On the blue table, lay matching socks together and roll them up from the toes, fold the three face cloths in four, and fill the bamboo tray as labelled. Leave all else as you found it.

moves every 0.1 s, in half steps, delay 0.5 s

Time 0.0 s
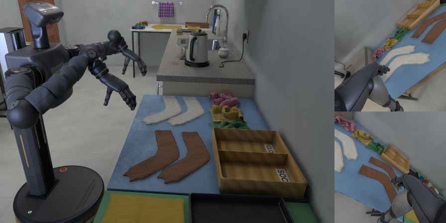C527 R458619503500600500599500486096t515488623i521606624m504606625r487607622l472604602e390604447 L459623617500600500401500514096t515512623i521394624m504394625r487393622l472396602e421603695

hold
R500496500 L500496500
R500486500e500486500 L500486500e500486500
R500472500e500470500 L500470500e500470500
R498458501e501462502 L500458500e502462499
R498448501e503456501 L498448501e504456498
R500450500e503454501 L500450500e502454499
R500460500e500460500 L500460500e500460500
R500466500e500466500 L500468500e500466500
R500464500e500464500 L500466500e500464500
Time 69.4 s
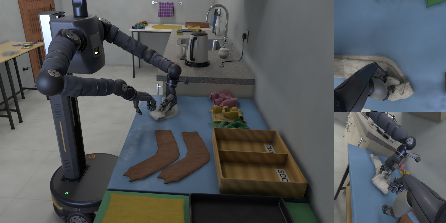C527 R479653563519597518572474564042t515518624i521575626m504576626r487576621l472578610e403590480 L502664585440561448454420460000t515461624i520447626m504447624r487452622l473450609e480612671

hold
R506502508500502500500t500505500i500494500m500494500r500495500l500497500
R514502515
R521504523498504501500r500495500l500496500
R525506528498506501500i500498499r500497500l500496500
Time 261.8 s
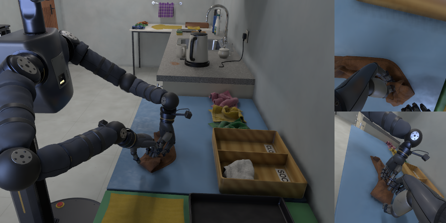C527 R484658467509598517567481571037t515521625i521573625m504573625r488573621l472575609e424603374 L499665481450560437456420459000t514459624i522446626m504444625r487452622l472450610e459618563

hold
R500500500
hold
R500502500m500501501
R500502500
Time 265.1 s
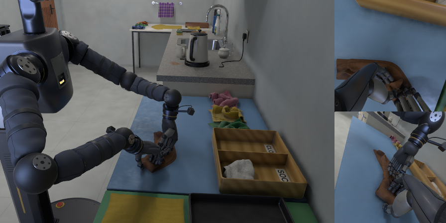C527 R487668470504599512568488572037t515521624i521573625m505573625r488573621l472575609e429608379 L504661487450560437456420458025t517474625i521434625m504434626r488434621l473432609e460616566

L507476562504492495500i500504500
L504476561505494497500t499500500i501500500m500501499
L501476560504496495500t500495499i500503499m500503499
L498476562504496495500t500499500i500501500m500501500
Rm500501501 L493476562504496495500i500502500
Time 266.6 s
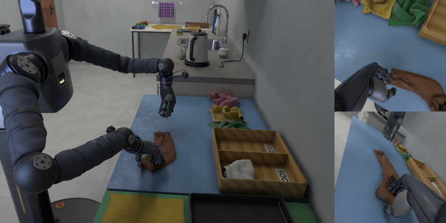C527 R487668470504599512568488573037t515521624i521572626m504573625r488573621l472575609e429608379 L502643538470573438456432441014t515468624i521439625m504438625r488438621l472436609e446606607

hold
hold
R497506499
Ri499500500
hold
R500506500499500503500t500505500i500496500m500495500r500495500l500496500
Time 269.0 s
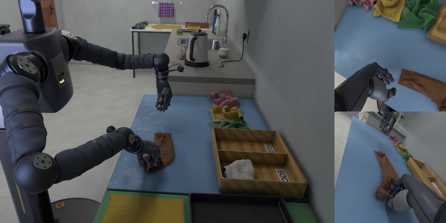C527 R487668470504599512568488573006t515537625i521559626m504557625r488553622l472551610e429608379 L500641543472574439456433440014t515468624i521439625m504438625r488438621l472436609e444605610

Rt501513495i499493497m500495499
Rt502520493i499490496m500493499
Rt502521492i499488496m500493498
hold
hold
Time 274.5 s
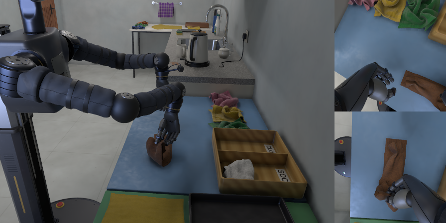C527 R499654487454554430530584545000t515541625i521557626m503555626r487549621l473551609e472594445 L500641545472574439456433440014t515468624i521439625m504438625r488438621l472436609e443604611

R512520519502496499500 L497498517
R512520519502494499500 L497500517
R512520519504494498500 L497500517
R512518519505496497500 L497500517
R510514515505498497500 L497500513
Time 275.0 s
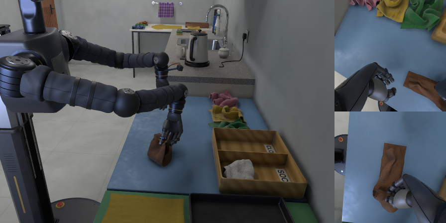C527 R502658492457553427527585546000t515541625i521557626m503555626r487549621l473551609e471595455 L499641548472574439456433440014t515468624i521439625m504438625r488438621l472436609e440604614

R507510510503498496500 L499500507
R503506505
hold
hold
hold
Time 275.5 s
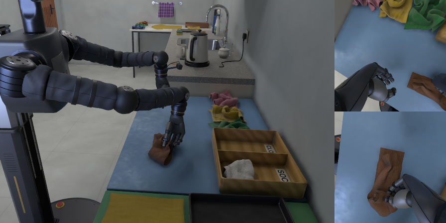C527 R506663498461557427526582550000t515541625i521557626m503555626r487549621l473551609e469597463 L499641553472574439456433440014t515468624i521439625m504438625r488438621l472436609e438603616

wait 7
R498500492509500495500
R495500485518500491500
R489500479522500491500
R490500480522500491500
R495500489521500489500t502514494i500491496m501496498r500502500l500502501
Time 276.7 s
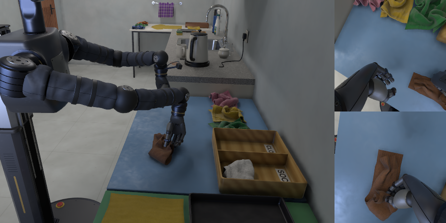C527 R506664498462557427527582551000t515541625i521557626m503555626r487549621l473551609e469597464 L499641554472574439456433440014t515468624i521439625m504438625r488438621l472436609e438603616

R497500499523500488500t501504498i500496498m501499499r500506500l500505501
R500502500523502488500t500494499i500502499m501504500r501508500l500510500e494506445
R499500498523502488500t500496500i500500499m500502500r500507500l500505500
R499500498523502488500t500490500i500506500m500507500r500509500l500508500
R500500500523502488500t500493500i500504500m500504500r500505500
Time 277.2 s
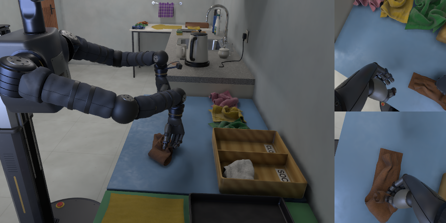C527 R505665495468572438533570564000t515541625i521557626m503555626r487549621l473551609e471599443 L499641553472574439456433440014t515468624i521439625m504438625r488438621l472436609e438603616

R500500500523502488500t500491500i500507500m500507500r500508500l500507500
R500500500523500488500t500498500i500503500m500503500r500504500
R500502500523502488500t500496500i500506500m500505500r500506500l500506500
R503500501521502489500i500503500
R503500501520502490500t500495500i500505500m500505500r500506500l500506500
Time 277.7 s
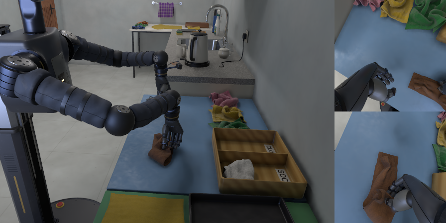C527 R505665496477588458541548577014t515532624i521561626m504561625r488561621l473562609e468602428 L499641554472574439456433440014t515468624i521439625m504438625r488438621l472436609e438603616

R503500501520504490500t500497500m500503500r500503500l500503500
R501500502521504489500t500495500i500505500m500505500r500505500l500505500
R501498502521502489500t500497500i500503500m500503500r500503500l500503500
R503498501520502490500t500493500i500505500m500505500r500505500l500505500
R502498499520502490500t500495500i500503500m500503500r500503500e481508472
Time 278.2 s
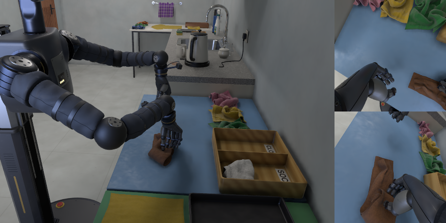C527 R506666497486596475546528584025t515527624i521567625m504567625r488567621l473569609e463606418 L499641554472574439456433440014t515468624i521439625m504438625r488438621l472436609e438603616

R499490498518504491500t500494500i500503500m500503500r500503500l500503500
R499480494514506493500m500502500l500502500
R497476495514506493500
R497476495514506493500t501500500i500501500r500501500
R499476494515506495500t500501500
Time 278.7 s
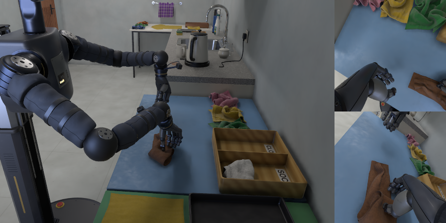C527 R507665498496600497550505586040t515519624i521574625m504574625r488575621l473577610e458610409 L499641554472574439456433440014t515468624i521439625m504438625r488438621l472436609e438603616

R499476494513506495500t500502500
R498486496507504496500
hold
R500500500
hold
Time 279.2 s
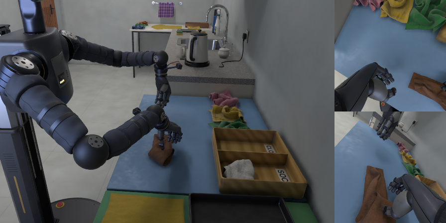C527 R506660497503600509554491583045t515516624i521576625m504576626r488576621l472578610e453611402 L499641554472574439456433440014t515468624i521439625m504438625r488438621l472436609e438603616

hold
R493500486t500499500i500501500m500501500r500501500l500501500
R485500472500502500500
R478500462502506499500m500501500
R475500455502508499500
R475500456500506500500
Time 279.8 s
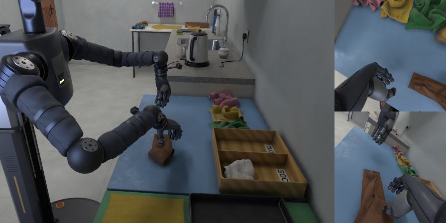C527 R506657497505599514556486582044t515517624i521576625m504576626r488577621l472578610e451611401 L499641554472574439456433440014t515468624i521439625m504438625r488438621l472436609e438603616

R479502464500506500500
R485504476500506500500
R490510485500506500500
R494526492500504500500
R495540496500504500500
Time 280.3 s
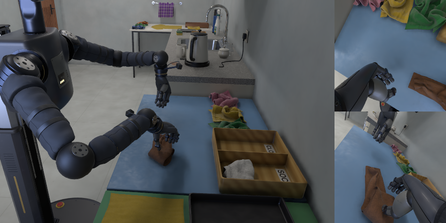C527 R501657487506599514560485579045t515517624i521577625m504577626r487578621l472579610e444610391 L499641554472574439456433440014t515468624i521439625m504438625r488438621l472436609e438603616

R498542496
R499534498
R500518500
hold
Ri499501500
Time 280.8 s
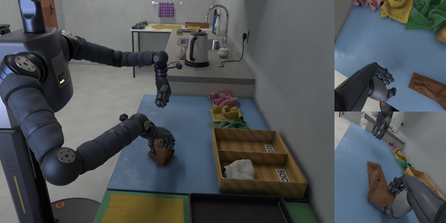C527 R498661482507599514563485576045t515517624i521577625m504577626r487578621l472579610e439612388 L499641554472574439456433440014t515468624i521439625m504438625r488438621l472436609e438603616

Rm500501500
R500502500
hold
R500504500
Rm500501500
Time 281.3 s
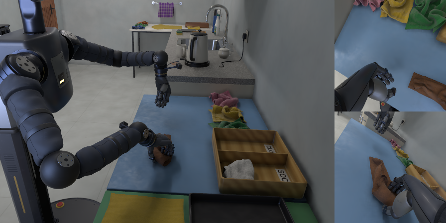C527 R498667482508599514564484576046t515517624i521577625m504577625r487578621l472579610e438614389 L499641554472574439456433440014t515468624i521439625m504438625r488438621l472436609e438603616

hold
R500504500
hold
Ri501500500
R500504500m500501501
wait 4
Rt500504500i500496500m500497501r500496500l500498500
R500506500t500505500i500495500m500495500r500495500l500497500
Rt500505500m500495500r500495500l500497500
Rt500504500i500495500m500495500r500495500l500497500
R499504498t500504500i500495500m500495500r500495500l500496500
Rt500504500i500495500m500495500r500495500
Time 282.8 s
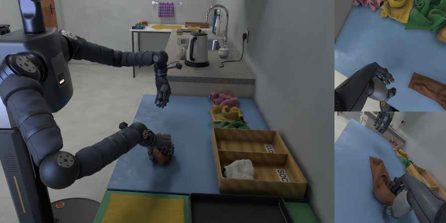C527 R498667482508599514564484575043t515518624i521576625m504576625r487576621l472578610e438614389 L499641554472574439456433440014t515468624i521439625m504438625r488438621l472436609e438603616

R499506498t500504500i500494500m500495500r500495500l500496500
Rt500505500i500494500m500495500r500495500l500496500
Rt500505500i500494500m500495500r500495500l500495500
Rt500505500i500493500m500495500r500495500l500495500
Rt500506500i500493500m500495500r500495500l500495500
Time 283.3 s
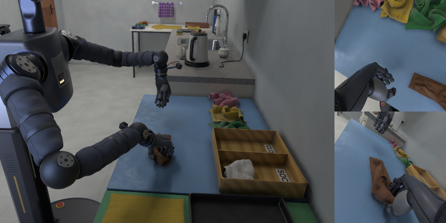C527 R498667483508599515564484575032t515523625i521571626m504571625r488569621l472573610e438614389 L499641554472574439456433440014t515468624i521439625m504438625r488438621l472436609e438603616

Ri500492499m500495500r500495500l500494500
Rt500506500i500491499m500495500r500495500l500494500
R498506496t500507500i500491499m500494500r500495500l500494500
Rt500507499i500497499m500494500r500495500l500494500
Rt500509499m500494500r500495500l500494500
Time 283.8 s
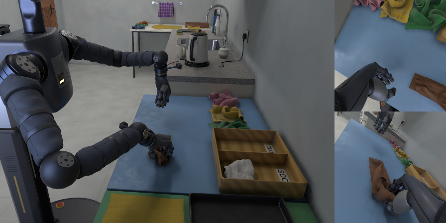C527 R499667483508599515563483575021t515529625i521565626m504565625r488561621l472566610e438614389 L499641554472574439456433440014t515468624i521439625m504438625r488438621l472436609e438603616

Rt500505499i499496499m500498499r500497500l501495500
Rt501510497i499491498m500497498
Rt501517494i499487496m500495497
R499506498t502522492i499485495m500494497
Rt502520493m500494498
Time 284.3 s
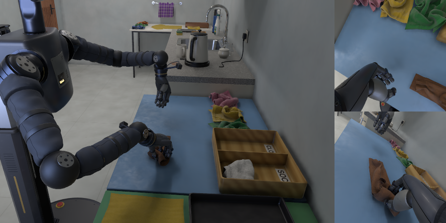C527 R498666483508599515563484575012t515534626i522562626m504560627r487553622l472556610e438614389 L499641554472574439456433440014t515468624i521439625m504438625r488438621l472436609e438603616

Ri499487496
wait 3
Rr500498499
hold
R499500498
R499496494496498505500
R496494488490496507500
R495484485488494511500l500499500
R495474485484492513500
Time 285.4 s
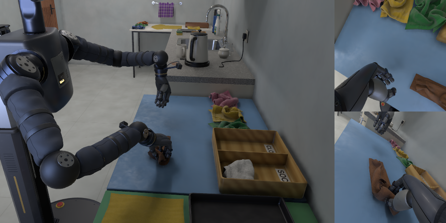C527 R498666483508599515564484576007t515536625i521559626m504559625r487553622l473554610e438614389 L499641554472574439456433440014t515468624i521439625m504438625r488438621l472436609e438603616

R497472486480492514500
R495474487479492515500
R495474487478490514500
R497476486475490513500
R497478486473490514500
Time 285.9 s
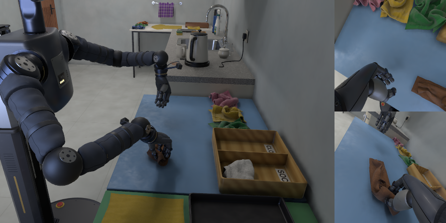C527 R497662479499600504560498580007t515536625i521558626m504558625r487553622l473553610e442609389 L499641554472574439456433440014t515468624i521439625m504438625r488438621l472436609e438603616

R497480490474490515500i500488496
R498482492474490515500
R499484494473490514500
R500488500473490514500
R500488504473492514500t501520493
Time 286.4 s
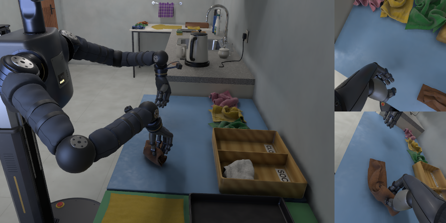C527 R496656474488598483553521582007t515536625i521557626m504558625r487553622l473553610e451602393 L499641554472574439456433440014t515468624i521439625m504438625r488438621l472436609e438603616

R501490506472492512500
R505492509472490512500
R504494512472490512500r501498500
R505494513472492512500
R505496515472492512500m500496499
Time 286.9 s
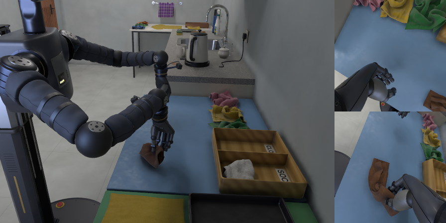C527 R495652472477587456540550577006t516536625i522557626m504558625r487553622l473553610e460597403 L499641554472574439456433440014t515468624i521439625m504438625r488438621l472436609e438603616

R505498518474492511500
R504498516479492511500
R504498512486494507500i498488496
R501500506493498504500l500499500
hold
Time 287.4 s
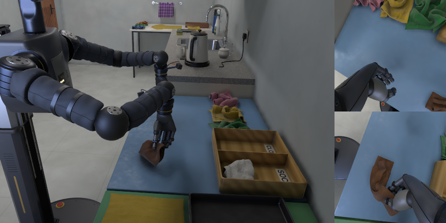C527 R496650475473571435528570565006t516536625i522557626m504557625r488552622l473553610e469594419 L499641554472574439456433440014t515468624i521439625m504438625r488438621l472436609e438603616

Rt502521492m501496498r500498499
hold
hold
Rm500496499
hold
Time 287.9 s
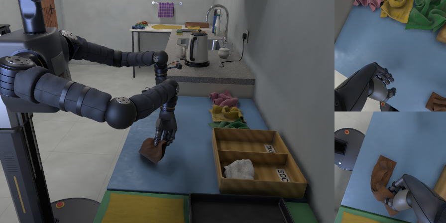C527 R497649477472561426521579557006t515536625i520556626m503557625r488552622l473552610e471593428 L499641554472574439456433440014t515468624i521439625m504438625r488438621l472436609e438603616

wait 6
R497504504497496499500
R493510508494492501500
R488516513492490502500
R486518516490488503500e503504528
R487520518495488503500e504500525
R489518519498488501500e502504521
R490518521498490501500
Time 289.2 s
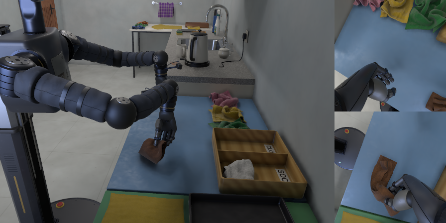C527 R496651478475559423519581556006t516536625i520557626m504556625r488551622l473552610e471593430 L499641554472574439456433440014t515468624i521439625m504438625r488438621l472436609e438603616

R489518523500490500500
R491516522500490500500
R494516523500490500500
R494516523502492499500
R494514523504494498500
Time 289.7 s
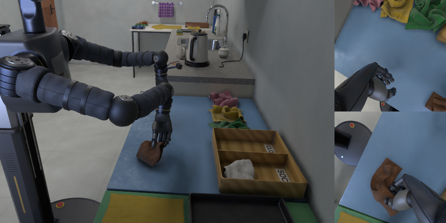C527 R493656483482556419512583554006t516536625i520557626m504556625r488551622l473552610e472595436 L499641554472574439456433440014t515468624i521439625m504438625r488438621l472436609e438603616

R494514523504494500500
R496514522504494500500
R497512520
R497508513502498499500
R499504507
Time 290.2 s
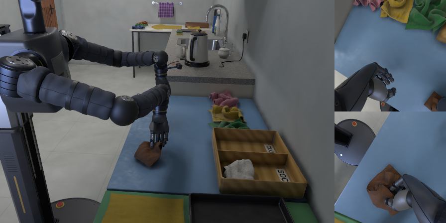C527 R491660489489557419508582556006t516536625i520557626m504556625r488551622l473552610e471597442 L499641554472574439456433440014t515468624i521439625m504438625r488438621l472436609e438603616

hold
hold
hold
hold
hold
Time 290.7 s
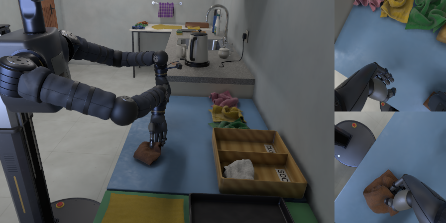C527 R491662493491559420507581558006t516536625i520557626m504556625r488551622l473552610e471599445 L499641554472574439456433440014t515468624i521439625m504438625r488438621l472436609e438603616

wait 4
R499500498511500499500t501519494i500489496r500499500l500501500
R499500498520502499500t500510497i500495498m500499500r500503500l499505500
R500502496523502497500t499501499i500501499m500502500r500507500l501506500
R499502498525502496500t499499499i500502499m500502500r500507500l500508500
R499502498525502496500t499496499i500504499m500505500r500508500
R499500498524502499500t499498499m500503500r500504500l499505500
R500502500523502497500t499495499i500506499m501506500r500505500l500506500
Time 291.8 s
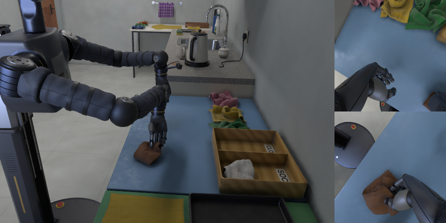C527 R491663493491566426508575566007t516535625i521557626m504557625r487553622l472555610e471599441 L499641554472574439456433440014t515468624i521439625m504438625r488438621l472436609e438603616

R501502502523502497500t500495500m500504500r500504500l500506500
R500500500523504497500t500493499i500504500m500504500r500505500l500506500
R500500500521504498500t500494500i500504501m500504500r500506500l500506500
R501500502521504496500t500497500e488502463
R501500502522504495500t500497501i500505500m500505500r500505500l500505500
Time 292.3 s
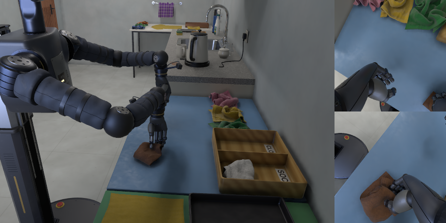C527 R491664494493582443511558581019t515530624i521564625m504564625r487563622l472564610e468602429 L499641554472574439456433440014t515468624i521439625m504438625r488438621l472436609e438603616

R501500502523504497500
R500500500523502497500t501497500i500504500m500504500r500504500l500504500
R502498499525504496500m500503500
R502498499527506495500t501496500i500503500m500503500r500503500l500503500
R502498499527506495500t500496500i500503500m500503500r500503500l500503500
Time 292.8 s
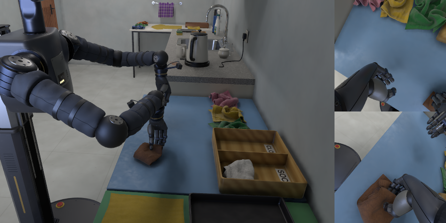C527 R491664495494591460516541590030t514524624i521569626m504569625r487570622l472572610e465604419 L499641554472574439456433440014t515468624i521439625m504438625r488438621l472436609e438603616

R502496499527506495500t500495500i500504500m500503500r500504500l500504500
R503496501527506495500t500495500m500503500
R502496499527506495500t500495500i500503500m500503500r500503500l500503499
R500488496521508496500
R501482493516508496500t500497500i500502500m500502500r500502500l500502500
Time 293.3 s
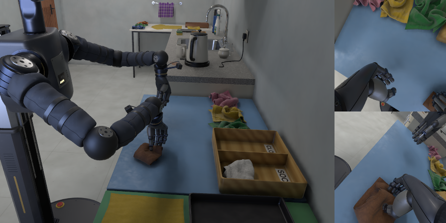C527 R492664496496598483521518596040t515519624i521574625m504574625r487575622l472577610e458608409 L499641554472574439456433440014t515468624i521439625m504438625r488438621l472436609e438603616

R501476493514508497500
R500478491513510498500t501500500i500501500m500501500l500501500
R500476491514510497500t500501500i500501500r500501500
R500476491514508497500i500502500m500501500r500502500l500501500
R502476490513508495500i500501500
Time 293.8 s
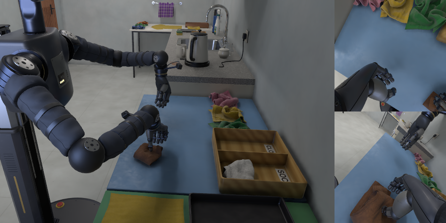C527 R493661496500600506528494596051t515513624i521578625m504579625r487579622l472581609e451611400 L499641554472574439456433440014t515468624i521439625m504438625r488438621l472436609e438603616

R501478493512508496500r500501500
R501488493506506499500
hold
R500500500
hold
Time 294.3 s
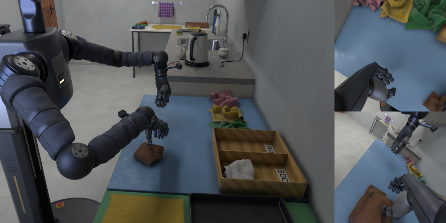C527 R493654494504598517535482592052t515513624i521580625m504580626r487581622l472583609e446611394 L499641554472574439456433440014t515468624i521439625m504438625r488438621l472436609e438603616

R499500498t500499500i500501500m500501500r500501500l500501500
R492500488500502500500
R483502475m500501500
R476504463502504499500
R471506456502506499500
R473508460500506500500
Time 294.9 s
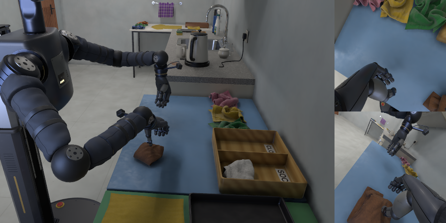C527 R493653494504598520537480591052t515513624i521580625m504580626r487581622l472583609e444611392 L499641554472574439456433440014t515468624i521439625m504438625r488438621l472436609e438603616

R480512470500506500500
R488518481500506500500
R492524488
R495534494500502500500
R495544496500502500500
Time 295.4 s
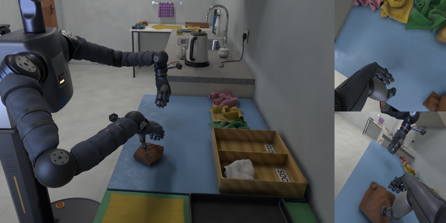C527 R487654484506598520541479589053t515513624i521581625m504581625r487582622l472584609e436609384 L499641553472574439456433440014t515468624i521439625m504438625r488438621l472436609e438603616

R499542498500502500500
R500534500
R500520500
hold
hold
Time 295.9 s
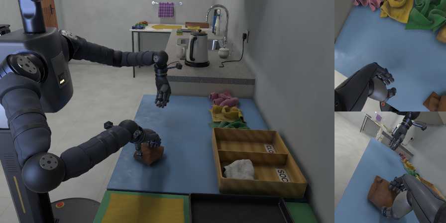C527 R485662481507598520544479587053t515513624i521581625m504581625r487582622l472584609e431611382 L499641554472574439456433440014t515468624i521439625m504438625r488438621l472436609e438603616

Rm500501500
hold
hold
R499504498
hold
hold
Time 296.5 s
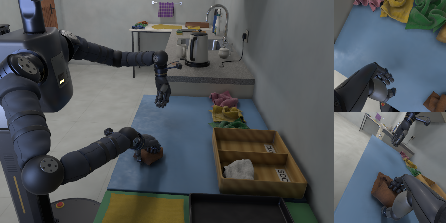C527 R485667481507598521544478587054t515513624i521581625m504582625r487582622l472584609e430613383 L499641554472574439456433440014t515468624i521439625m504438625r488438621l472436609e438603616

R501504497
R501506497
hold
R500504500i499499500m500499500
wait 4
Ri500499500
hold
R501506497
